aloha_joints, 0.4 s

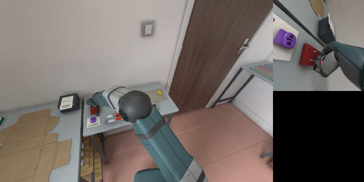R joints -51 47 83 6 -39, 511 543 22, 43 -7 -90, 15 99 0, 0, tips 18 37 106, 19 53 108, 6 43 71. Torso joints 507. Base. Head 7 44. Camera 22 184 683, 71 9 -69, 12 -99 0
[-0.891, 0.820, 1.448, 0.105, -0.681, 0.00, 0.018, 0.037, 0.106, 0.019, 0.053, 0.108, 0.006, 0.043, 0.071, 0.507, 0.000, 0.000, 0.000, 0.124, 0.767]

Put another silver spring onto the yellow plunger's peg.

[-0.853, 0.634, 1.672, 0.045, -0.700, 0.00, 0.018, 0.039, 0.105, 0.019, 0.050, 0.106, 0.006, 0.043, 0.067, 0.507, 0.000, 0.000, 0.000, 0.125, 0.767]
